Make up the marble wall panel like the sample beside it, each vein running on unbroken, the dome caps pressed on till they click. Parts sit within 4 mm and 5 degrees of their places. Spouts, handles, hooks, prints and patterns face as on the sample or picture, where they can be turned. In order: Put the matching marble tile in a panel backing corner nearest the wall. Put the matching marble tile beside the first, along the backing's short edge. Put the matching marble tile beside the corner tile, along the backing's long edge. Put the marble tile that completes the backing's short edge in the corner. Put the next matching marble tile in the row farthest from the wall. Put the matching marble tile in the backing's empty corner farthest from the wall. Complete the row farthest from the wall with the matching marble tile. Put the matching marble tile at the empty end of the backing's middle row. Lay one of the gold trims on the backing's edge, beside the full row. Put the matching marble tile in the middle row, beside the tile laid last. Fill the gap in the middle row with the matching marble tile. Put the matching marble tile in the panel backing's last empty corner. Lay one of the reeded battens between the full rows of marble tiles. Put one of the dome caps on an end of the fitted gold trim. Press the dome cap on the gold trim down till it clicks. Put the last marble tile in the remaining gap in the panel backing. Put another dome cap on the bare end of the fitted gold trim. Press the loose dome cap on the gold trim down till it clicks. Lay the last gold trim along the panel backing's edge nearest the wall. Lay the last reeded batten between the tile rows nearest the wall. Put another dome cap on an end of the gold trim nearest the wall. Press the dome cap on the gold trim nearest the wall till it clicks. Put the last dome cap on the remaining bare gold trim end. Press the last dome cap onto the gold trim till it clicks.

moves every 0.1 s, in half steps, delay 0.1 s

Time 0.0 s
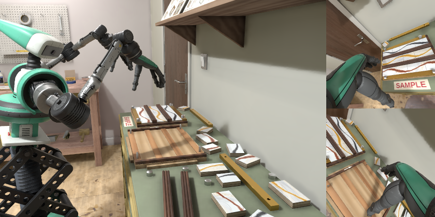C514 R480544521499600500582501557096t515488623i521606624m504606625r487607622l472604602e422551458 L440535613500600500417500444096t515512623i521394624m504394625r487393622l472396602e358510652

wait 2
Ri501500500r500489501l500498501
Ri502500500m501500500r500458494l502476507
Rm502500500r502436467l506446496
Rm502500500r503448447l507438468
Ri501500500r502476454l504461454
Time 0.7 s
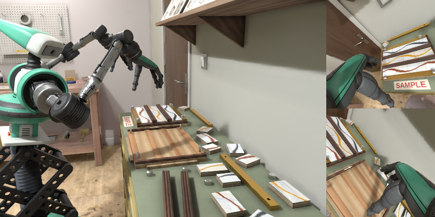C514 R480544521499600500582501557096t515488623i523605624m505606625r488565615l474579609e422551458 L440535613500600500417500444096t515512623i521394624m504394625r487393622l472396602e358510652

Rr501496475l502487462
Rr500500493l500501484
Rl501500495
Rr500500498
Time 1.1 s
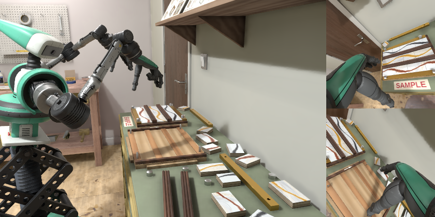C514 R480544521499600500582501557096t515488623i524605624m506606625r490540568l478539562e422551458 L440535613500600500417500444096t515512623i521394624m504394625r487393622l472396602e358510652

Rl500500498 Li501500500r500511501l500502501
Li502500500m501500500r500542494l502524507
Rl500500499 Lm502500500r502564467l506554496
Li502500500r503553447l507562468
Lr502525453l504539454
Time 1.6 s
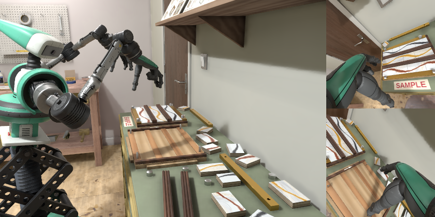C514 R480544521499600500582501557096t515488623i524605624m506606625r490540566l478539560e422551458 L440535613500600500417500444096t515512623i523395624m505394625r488435615l474421609e358510652

Ll502513465
Ll501500485
Lr500500498l501500497
Lr500500498l501500498
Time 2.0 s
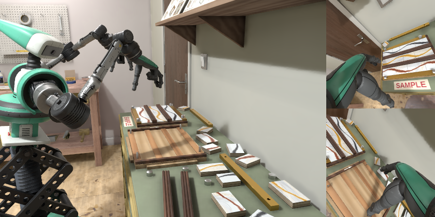C514 R480544521499600500582501557096t515488623i524605624m506606625r490540566l478539560e422551458 L440535613500600500417500444096t515512623i524395624m506394625r490460568l478461564e358510652

R502502499503500501500 Ll500500498
R506506500503502503500
R511512501506502505500 Ll500500498
R516516503508504506500e506514506
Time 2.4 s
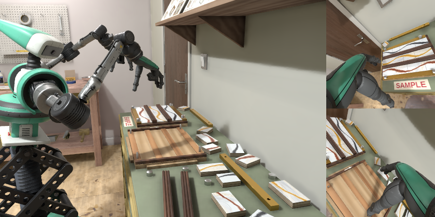C514 R481545521498600501583501556096t515488623i524605624m506606625r490540566l478539560e422552458 L440535613500600500417500444096t515512623i524395624m506394625r490460566l479461562e358510652

R521520506513504508500e507524508 Ll500500498
R526524509516506510500e510522512
R527530513516506512500e507522510
R531536518517504514500e514526517
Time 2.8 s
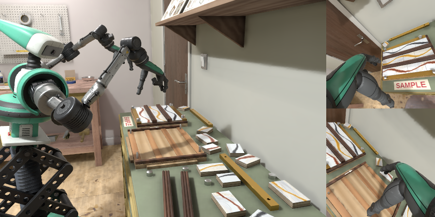C514 R485549523492599511584501554096t515488623i524605624m506606625r490540566l478539560e423555460 L440535613500600500417500444096t515512623i524395624m506394625r490460566l478461560e358510652

R533538525517504516500e517528522
R534542535520504517500e521530527
R535544544520504517500e522528531
R536546554518502517500e526528536
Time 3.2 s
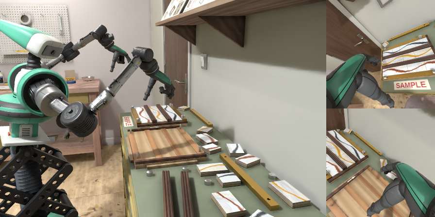C514 R492558529480595524585505552096t515488623i524605624m506606625r490540566l478539560e426560464 L440535613500600500417500444096t515512623i524395624m506394625r490460566l478461559e358510652

R535544565515502516500
R533546578515502516500
R529542587513500515500e533514551
R526538597510498513500e536500554
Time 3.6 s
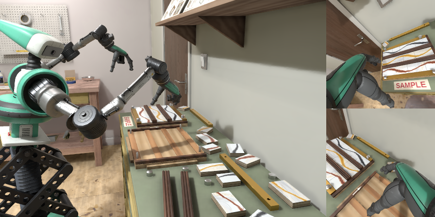C514 R498567544469588535585510552096t515488623i524605624m506606625r490540566l478539560e433566473 L440535613500600500417500444096t515512623i524395624m506394625r490460566l478461559e358510652

R521532600506498513500e534494556
R518528605503498510500e533490559
R516522606500498506500e534482563
R514516605e532474561
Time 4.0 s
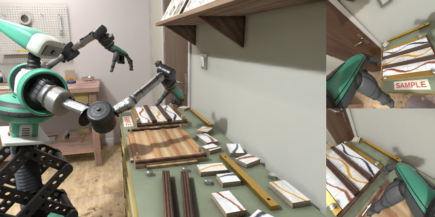C514 R502573566460584537583515554096t515488623i524605624m506606625r490540566l478539560e440565485 L440535613500600500417500444096t515512623i524395624m506394625r490460566l478461559e358510652

R512510599496500499500e527466561
R512502591490500495500e525458561
R513496582489502491500e522452558
R516494571486506490500e517450553
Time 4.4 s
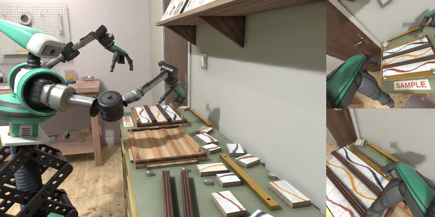C514 R505575586461586532582517554096t515488623i524605624m506606625r490540566l478539560e446558499 L440535613500600500417500444096t515512623i524395624m506394625r490460566l478461559e358510652

R520494557486508488500e511448549
R522494543485508486500e507450544
R525490532485510486500e504450539
R527486521485512484500e503452537
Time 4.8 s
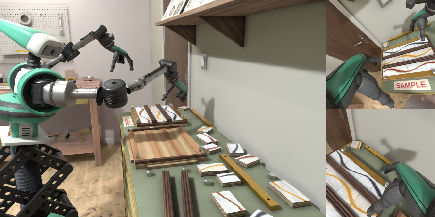C514 R510574597470592524586516549096t515488623i524605624m506606625r490540566l478539560e449547509 L440535613500600500417500444096t515512623i524395624m506394625r490460566l478461559e358510652

R531480513486512483500e499454532
R531474507488512481500e498456528
R529472499488512483500e497458524
R528470495490510482500e495462516
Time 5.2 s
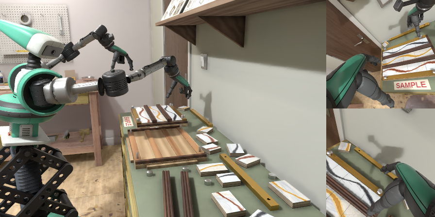C514 R517570599483597516591510540096t515488623i524605624m506606625r490540566l478539560e449538516 L440535613500600500417500444096t515512623i524395624m506394625r490460566l478461559e358510652

R527472494491510486500e492468515
R524472495494508487500e493472513
R518478492495506489500e497480509
R513482494495504491500e497488505
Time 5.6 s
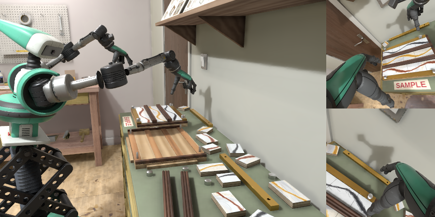C514 R523565598493599512594502533096t515488623i524605624m506606625r490540566l478539560e448531520 L440535613500600500417500444096t515512623i524395624m506394625r490460566l478461559e358510652

R507488496e497490503
R501494497499502498500
R500498500
hold
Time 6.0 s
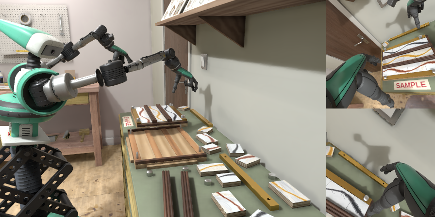C514 R524563597497599510595500531096t515488623i524605624m506606625r490540566l478539560e447528520 L440535613500600500417500444096t515512623i524395624m506394625r490460566l478461559e358510652

hold
L491504518500502500500t500499500m500501500
L480510538t500498501i500502501m500502500
L468516565500504500500t500496501i500504501
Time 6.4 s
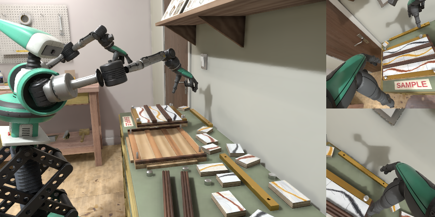C514 R524563597497599510595500531096t515488623i524605624m506606625r490540566l478539560e447529521 L439536615500600500417500444096t515512623i524395624m506394625r490460566l478461559e357511653

L460522581500508500500m500502500
L456526593500508500500m500503500
L454528596500508500500t500498500i500502500e422534558
L453528596500508500500t500496501m500501500
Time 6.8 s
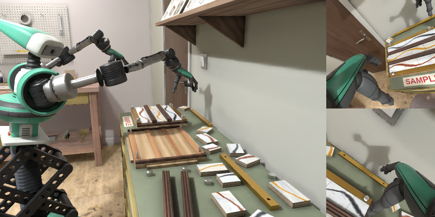C514 R524563597497599510595500531096t515488623i524605624m506606625r490540566l478539560e447529521 L431540632500600500414500448095t515508624i524399625m506397625r490460566l478461559e346517665

R499498498 L453528596500508500500t500491502i500504501m500503501r500499498l501499499
L453528596500508500500t500498500i500501500m500501500r500499500l501500500
L453528596501508502500t500493501i500503501m500504500r500500499l501500499
L453528596501508502500t500502499i500500499m500501499r500500501l500500501e424530519
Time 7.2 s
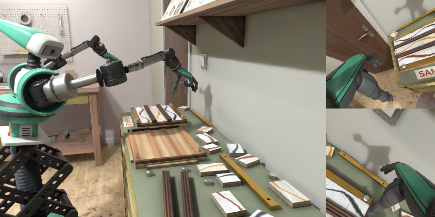C514 R524563597497599510595500531096t515488623i524605624m506606625r490540566l478539560e447529520 L421547652500600500411500454087t515502625i524402626m506400626r490460565l479461559e329525675

L453528598500508500500t500499500i500503500m500505500
L453528596500508500500t500500499i500502499m500505500
L453528596500508500500t500496500i500501500m500503500
L453528596500508500500t500484501i500507501m500508500r500500498l500500498
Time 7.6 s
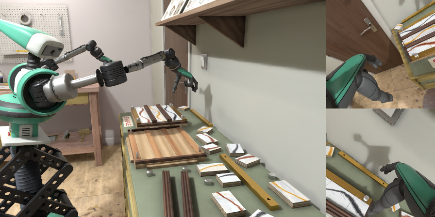C514 R524563597497599510595500531096t515488623i524605624m506606625r490540566l478539560e447529520 L412553673500600500409500459081t515501625i524405626m506405625r490460566l478461560e313532679

L453528598500508500500t500498500i500504500m501504500r501500500l501500500
L453528598500508500500t500498500i500502500m500502500r501500500
L454528596500508500500t500493499i500504500m500505500r500500498l501500499
L452528595502506499500t500500499i500502500m500502500r499500501l500500501e463510495
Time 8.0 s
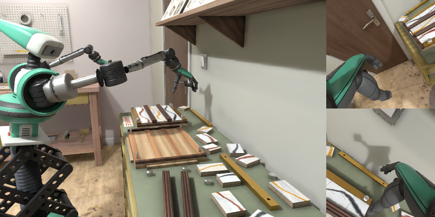C514 R524563597497599510595500531096t515488623i524605624m506606625r490540566l478539560e447529520 L402559693500600500406500465071t515495625i524409626m506409625r491460566l479461559e302538678

L454530594502506499500t500498500m500504500r499500500l500500499e471508494
L457534589502508499500t500489499i500509499m500509499r500500498l500500498e480512496
L463540576500508500500t500502500i500502500m500501500r500500501l500500501e487512498
L474542550r500500501l500500501e489510497
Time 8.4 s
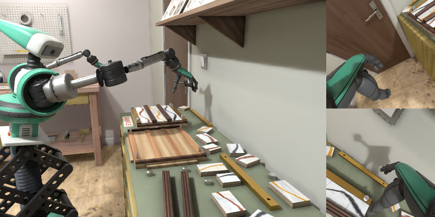C514 R524563597497599510595500531096t515488623i524605624m506606625r490540566l478539560e447529520 L393565712500600500405500470055t515486625i524416626m506417625r490460564l479461558e296541677

L489540524e489508497
L497524505
hold
hold
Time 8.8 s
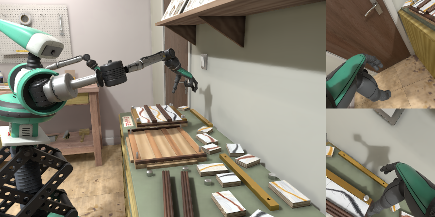C514 R524563597497599510595500531096t515488623i524605624m506606625r490540566l478539560e447529520 L391572717500600500404500471065t515493625i524414626m506413625r490460566l479461560e294542677

hold
L500500500
hold
B502498497
B507491486
B514480471
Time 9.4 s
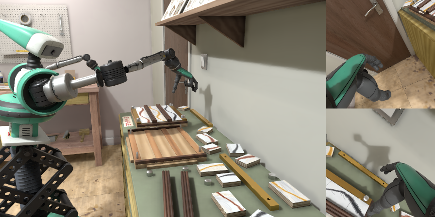C514 R524563597497599510595500531096t515488623i524605624m506606625r490540566l478539560e447529520 L391572717500600500404500471065t515493625i524414626m506413625r490460566l479461560e294542677

B521470457
L512498492 B527462446
B530457438
B531454434
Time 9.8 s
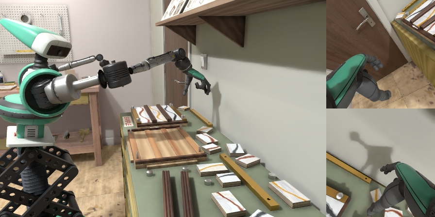C514 R541563570498599510598500520096t515488623i524605624m506606625r490540566l478539560e456529503 L422572704500600500402500482065t515493625i524414626m506413625r490460566l479461560e321543676

B531454434
B529457438
B525463446
B520471458
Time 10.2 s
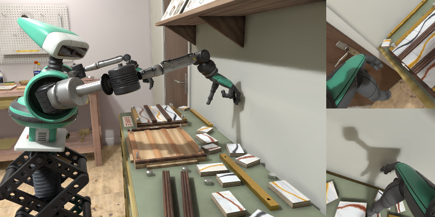C514 R562563521500599511600500502096t515488623i524605624m506606625r490540566l478539560e465529471 L470572675500600500400500501065t515493625i524414626m506413625r490460566l479461560e366542667

B514481472
B506492487
hold
hold
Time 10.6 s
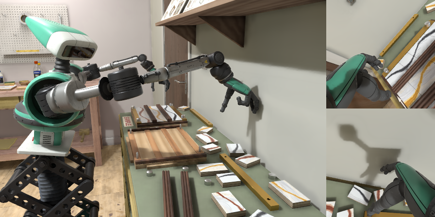C514 R569563496500599511600500493096t515488623i524605624m506606625r490540566l478539560e467529456 L491572658500600501400499510065t515493625i524414626m506413625r490460566l479461560e386542659

hold
hold
hold
hold
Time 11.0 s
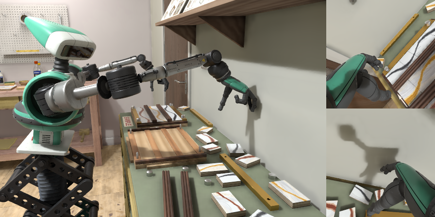C514 R567563498501599511600500493096t515488623i524605624m506606625r490540566l478539560e467529456 L490572659500600500400500509065t515493625i524414626m506413625r490460566l479461560e385542660

hold
hold
hold
hold
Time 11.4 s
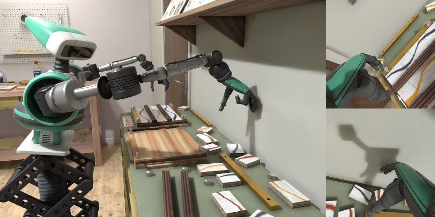C514 R568563497501599511600500493096t515488623i524605624m506606625r490540566l478539560e467529456 L490572659500600500400500509065t515493625i524414626m506413625r490460566l479461560e385542659

R493514498t500501500i500497501
R487526498t500507502i500494502m500497500r500501499l501500499
R484534497t500502501i500496501m500498500r500501500l501500500
R487534498t500506501i500495500m500495500
